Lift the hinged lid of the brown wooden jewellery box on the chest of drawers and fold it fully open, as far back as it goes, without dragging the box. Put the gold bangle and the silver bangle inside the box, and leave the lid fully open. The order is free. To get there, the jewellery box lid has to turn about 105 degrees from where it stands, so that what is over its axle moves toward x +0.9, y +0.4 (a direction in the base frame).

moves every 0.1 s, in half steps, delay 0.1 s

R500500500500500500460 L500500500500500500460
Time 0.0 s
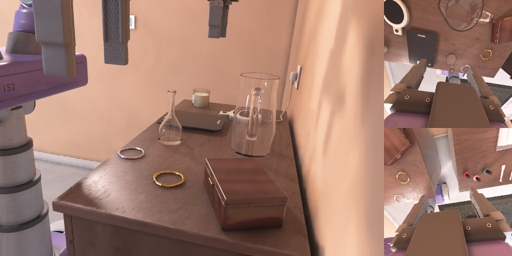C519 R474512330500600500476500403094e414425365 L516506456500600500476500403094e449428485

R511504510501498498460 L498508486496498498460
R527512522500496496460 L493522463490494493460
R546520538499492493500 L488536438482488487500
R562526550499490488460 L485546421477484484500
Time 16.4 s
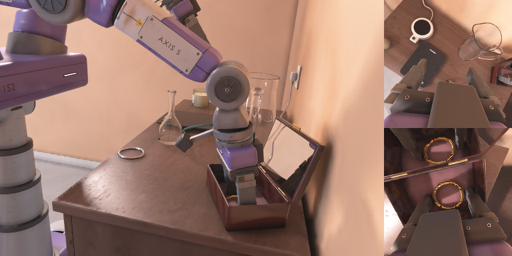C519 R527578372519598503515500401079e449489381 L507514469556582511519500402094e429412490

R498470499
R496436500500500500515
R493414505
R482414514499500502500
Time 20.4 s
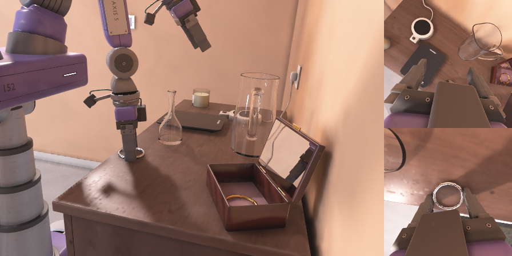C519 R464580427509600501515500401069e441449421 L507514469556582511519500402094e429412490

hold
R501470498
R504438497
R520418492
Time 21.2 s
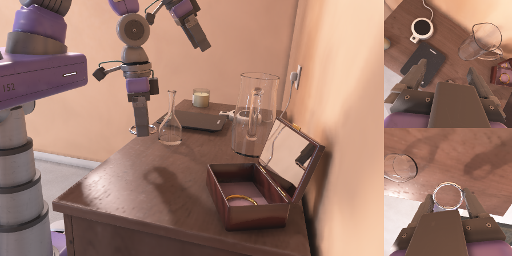C519 R475561422511599501515500401069e435436414 L507514469556582511519500402094e429412490

R592490449502500496500
R587494445502500496500
R583498438501500494500
R581502435
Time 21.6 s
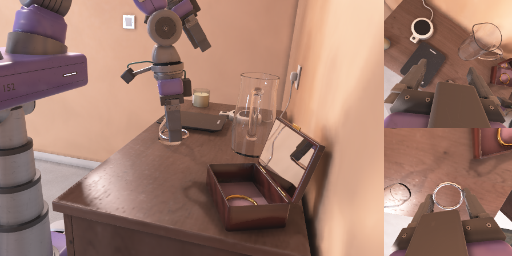C519 R495559410513599502515500401069e440442403 L507514469556582511519500402094e429412490

R576506430500500496500
R574506427500500496500
R572506426500500496500
R572508426500500496500
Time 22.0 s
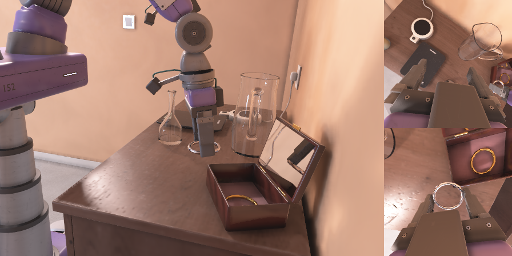C519 R511560394516599502516500401069e444452393 L507514469556582511519500402094e429412490

R568508429502500496500
R557506443502500496500
R542502460500500496500
R521500479
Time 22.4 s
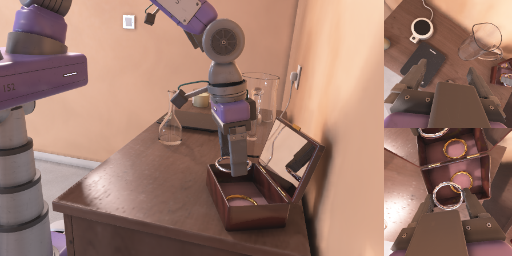C519 R524562380518598503516501401069e448467384 L507514469556582511519500402094e429412490

hold
R502500501
hold
hold
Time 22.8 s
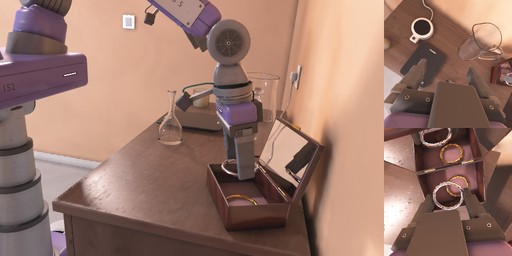C519 R526562379519598503516500401069e448470384 L507514469556582511519500402094e429412490

R500522500
R500542500501498498500
R500556500501496498500
R502554501501496498500
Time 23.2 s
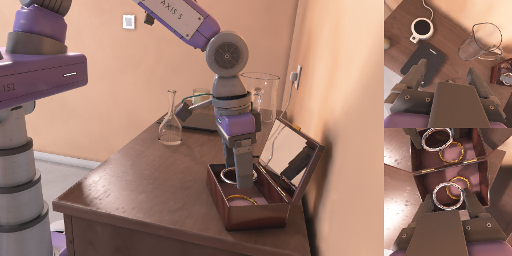C519 R526568379519598503517500401069e449474384 L507514469556582511519500402094e429412490

R500546500499496497500
R500530500499498497510
R500514500
hold
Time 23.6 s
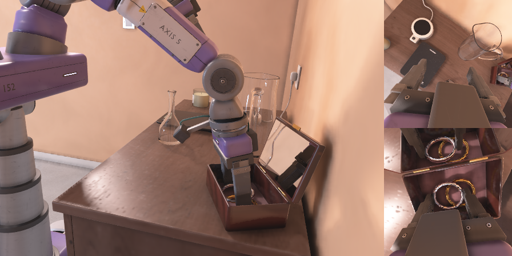C519 R526577379521598504519500402071e449481383 L507514469556582511519500402094e429412490

hold
hold
hold
R500466500
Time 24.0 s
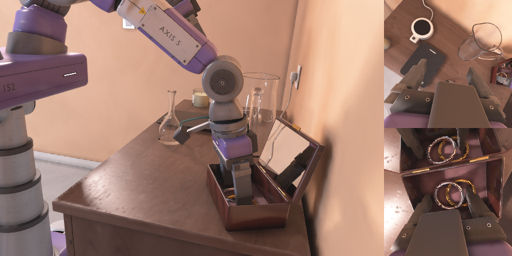C519 R526577379521598504519500402079e449482383 L507514469556582511519500402094e429412490

R496430498500500500515
R490404493
R478400487
R462410468
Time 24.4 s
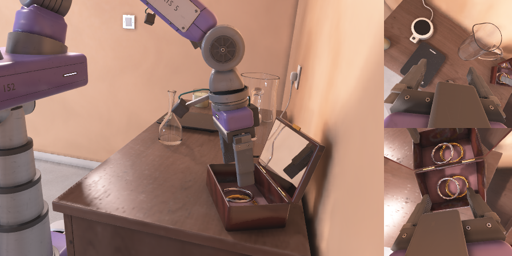C519 R524561378521598504519500402090e448470382 L507514469556582511519500402094e429412490

R443428452
R431442440
R431448440
R441458451
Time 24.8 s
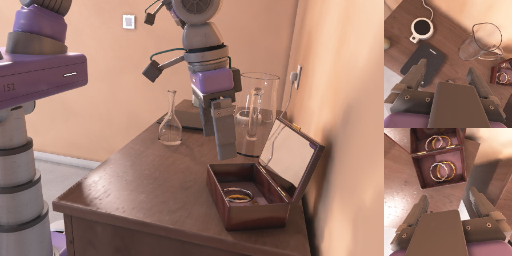C519 R512546367521598504519500402094e439449375 L507514469556582511519500402094e429412490

R459470466
R479486483
R495496493
hold
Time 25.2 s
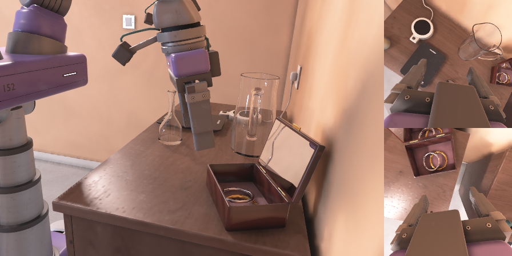C519 R504540361521598504519500402094e431441370 L507514469556582511519500402094e429412490

hold
hold
hold
hold
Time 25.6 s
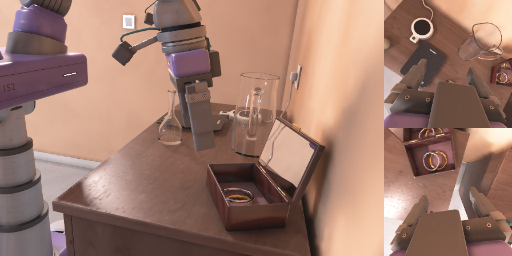C519 R504540361521598504519500402094e431441370 L507514469556582511519500402094e429412490

hold
hold
hold
hold
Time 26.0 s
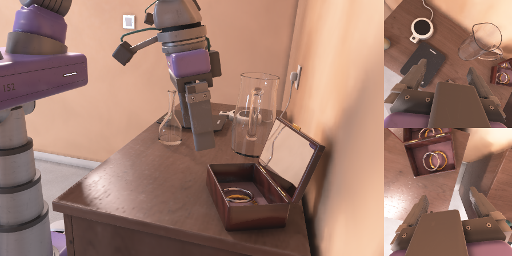C519 R504540361521598504519500402094e431441370 L507514469556582511519500402094e429412490

hold
hold
hold
hold
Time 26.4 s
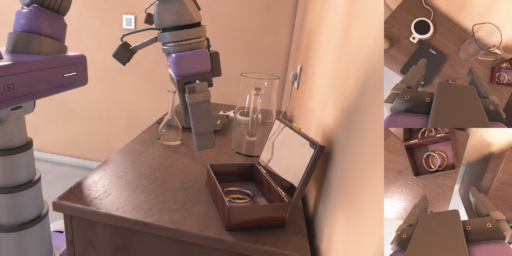C519 R504540361521598504519500402094e431441370 L507514469556582511519500402094e429412490

hold
hold
hold
hold
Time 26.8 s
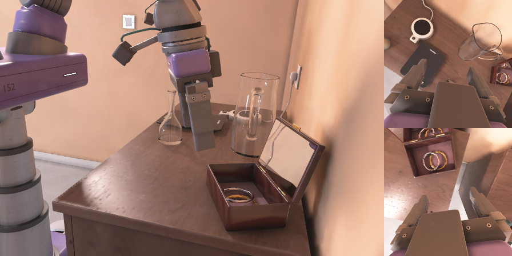C519 R504540361521598504519500402094e431441370 L507514469556582511519500402094e429412490

done
